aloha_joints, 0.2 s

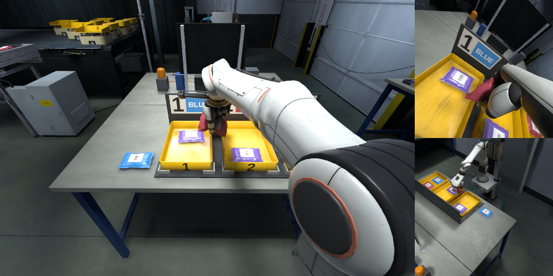R joints -15 3 96 -28 53 9, 648 140 138, 0 -1 -100, 100 -3 0, 0, tips 21 54 175, 25 70 176, 9 64 89, -14 61 79, -31 60 72. Torso joints 339. Base. Head 0 38. Camera 28 157 568, 79 0 -62, 0 -100 0
[-0.265, 0.058, 1.680, -0.495, 0.930, 0.162, 0.00, 0.021, 0.054, 0.175, 0.025, 0.070, 0.176, 0.009, 0.064, 0.089, -0.014, 0.061, 0.079, -0.031, 0.060, 0.072, 0.339, 0.000, 0.000, 0.000, 0.001, 0.662]

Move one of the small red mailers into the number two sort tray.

[-0.124, 0.093, 1.641, -0.366, 0.892, -0.031, 0.00, 0.022, 0.060, 0.174, 0.025, 0.069, 0.176, 0.009, 0.064, 0.089, -0.015, 0.061, 0.079, -0.030, 0.059, 0.073, 0.339, 0.000, 0.000, 0.000, 0.002, 0.664]
